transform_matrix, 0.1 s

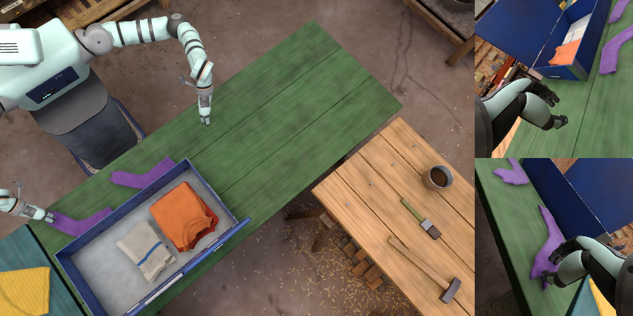R 460 -326 25, 10 5 -99, 89 44 11, 21, tips 13 25 103, 18 57 104, 4 59 105. L 572 373 192, 0 0 -100, -85 52 0, 28, tips 13 -19 104, 18 -60 106, 4 -60 106. Base. Camera 1084 82 1470, -23 21 -95, 63 77 2
right matrix: -0.442 0.891 0.100 0.460 0.897 0.439 0.053 -0.326 0.003 0.113 -0.994 0.025; gripper: 0.021; thumb: 0.013 0.025 0.103; index: 0.018 0.057 0.104; middle: 0.004 0.059 0.105
left matrix: -0.521 -0.854 -0.003 0.572 -0.854 0.521 0.002 0.373 -0.001 0.003 -1.000 0.192; gripper: 0.028; thumb: 0.013 -0.019 0.104; index: 0.018 -0.060 0.106; middle: 0.004 -0.060 0.106
base: 0.000 0.000 0.000

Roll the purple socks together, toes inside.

right matrix: -0.442 0.892 0.096 0.461 0.897 0.439 0.047 -0.326 0.000 0.107 -0.994 0.017; gripper: 0.032; thumb: 0.013 0.017 0.104; index: 0.018 0.062 0.105; middle: 0.004 0.062 0.106
left matrix: -0.521 -0.853 -0.002 0.572 -0.853 0.521 0.002 0.372 -0.001 0.003 -1.000 0.193; gripper: 0.029; index: 0.017 -0.060 0.106
